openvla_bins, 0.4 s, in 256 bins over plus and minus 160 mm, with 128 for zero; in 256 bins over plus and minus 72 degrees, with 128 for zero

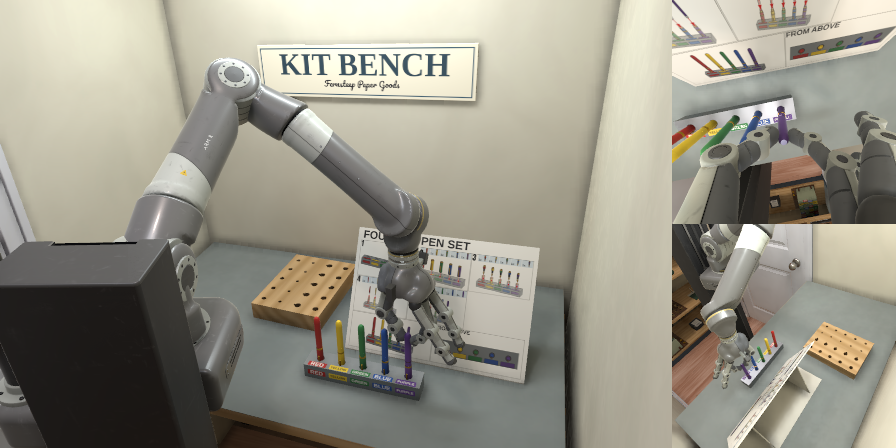R 151 232 1113, 11 90 42, 82 16 -55, 9, tips 0 -18 175, 30 100 174, 0 14 177, -30 107 171. Base. Camera 875, -6 -89 -45

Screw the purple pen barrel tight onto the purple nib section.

128 128 128 133 203 166 0 128 128 128 128 125 129 128 128 128 128 127 128 128 128 128
